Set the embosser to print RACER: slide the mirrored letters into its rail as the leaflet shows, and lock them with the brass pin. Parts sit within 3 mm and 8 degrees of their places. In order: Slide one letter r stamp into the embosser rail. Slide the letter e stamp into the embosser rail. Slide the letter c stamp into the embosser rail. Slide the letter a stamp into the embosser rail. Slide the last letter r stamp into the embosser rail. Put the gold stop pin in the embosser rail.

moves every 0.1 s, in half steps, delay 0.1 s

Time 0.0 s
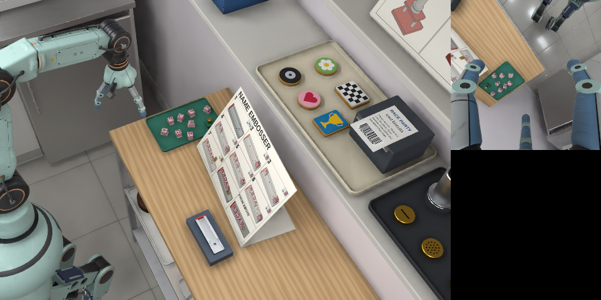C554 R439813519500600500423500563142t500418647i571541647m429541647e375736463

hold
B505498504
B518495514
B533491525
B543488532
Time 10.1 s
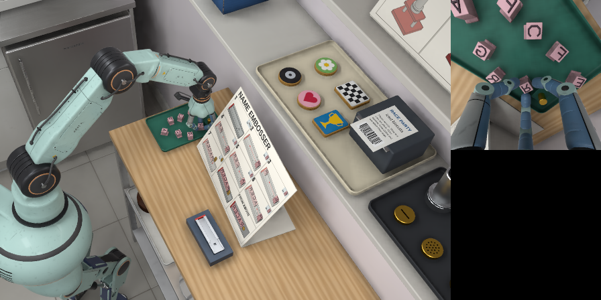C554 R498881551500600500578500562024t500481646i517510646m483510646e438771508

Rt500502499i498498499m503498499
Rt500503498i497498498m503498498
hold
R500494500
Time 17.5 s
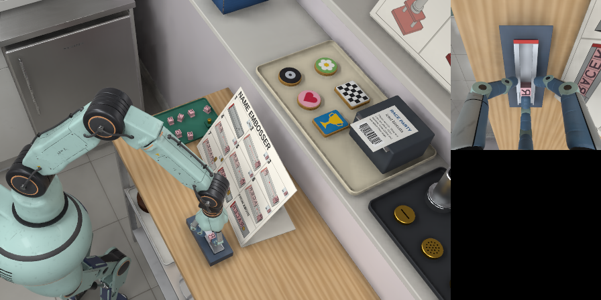C554 R509873439500600499600500499033t500476647i521512646m479512646e442758460

R472500551
R477500540
R484500530
R491500517
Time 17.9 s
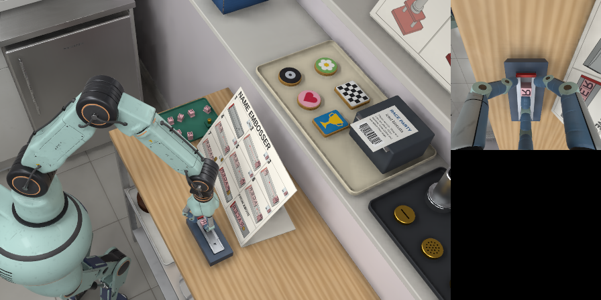C554 R502873451500600499600500499033t500476647i521512646m479512646e438754465

R496500510
hold
R499500501
hold
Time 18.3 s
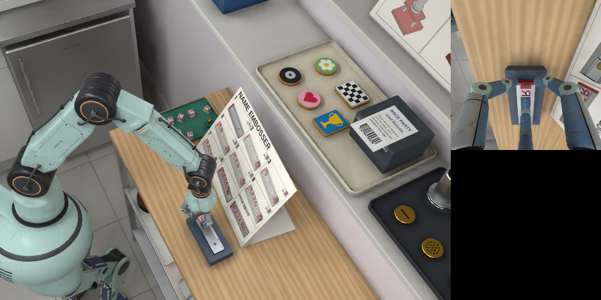C554 R501873453500600500600500499033t500476647i521512646m478512646e437753467

Rm501500500
R500498500m500501500
R501490496t500503499i497499499m503498499
R501480496501498499500
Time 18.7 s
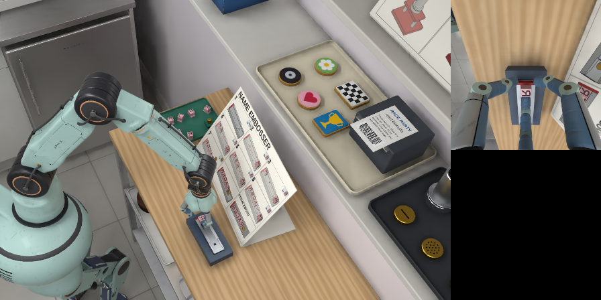C554 R501873453500600500600500499033t500476647i521512646m478513646e436753467

R493470504501492499500m503498499
R480468520500484500500i498499500
R462476547499472501500i500500501
R447486572499460501500t500501500i499499500m502499500
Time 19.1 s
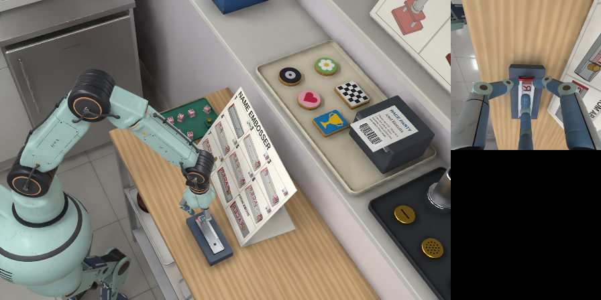C554 R499867455501600500600499505027t500479646i518511645m481511645e432750467

R443492596500450500500t500498501i502501501m498501501
R446496610501446501500t500501500i498499499m501499500
R456500620501444501500t500499501i501501501m499501501
R469504624501442501500
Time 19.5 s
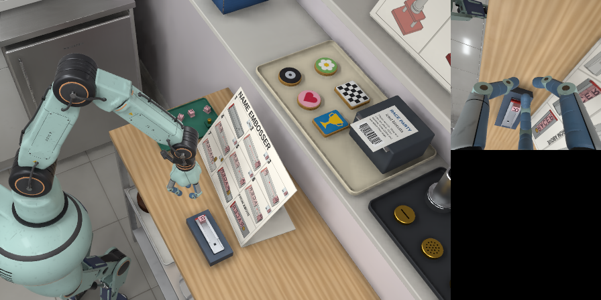C554 R487865474500600499592500539028t500478646i519511646m481511646e422745475

R481506629501442501500
R493506632501442501500i501500500
R504506629501442501500
R512508632501442501500
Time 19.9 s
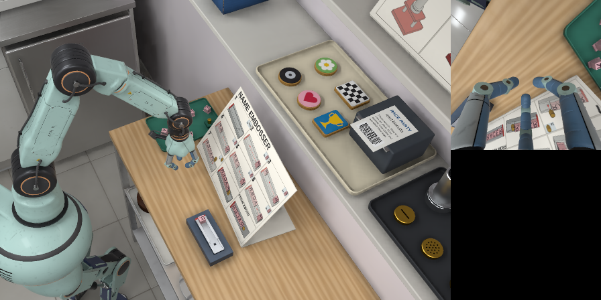C554 R483866502500600499567500574029t500478647i519511647m480511647e420746484

R522508630503442500500
R528510627503442500500
R534512627503442500500
R539512625503444500500
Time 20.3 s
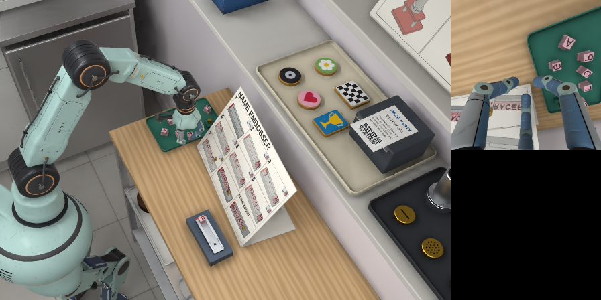C554 R487867530500600499529501596029t500478647i519511646m480511647e426753495

R546512623503442500500
R548514619501442499500
R546514609501448499500
R542514593503456500500
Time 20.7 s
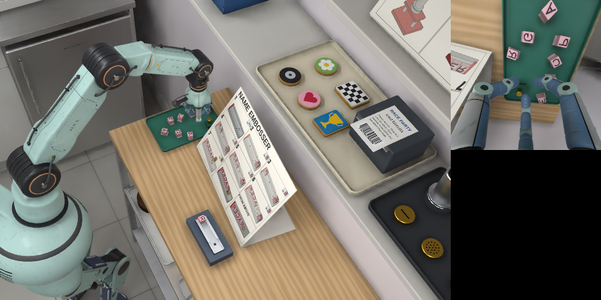C554 R496870556500600499485501599029t500478647i520511646m480511647e434768509

R532514569503466500500
R523512542501478499500
R511506520501490499500
hold
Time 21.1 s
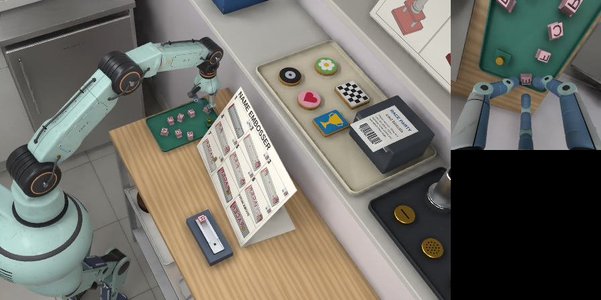C554 R503873572499600499460500592029t500478647i520511646m480511647e441783517

R503500500
hold
R500502500
R500512500
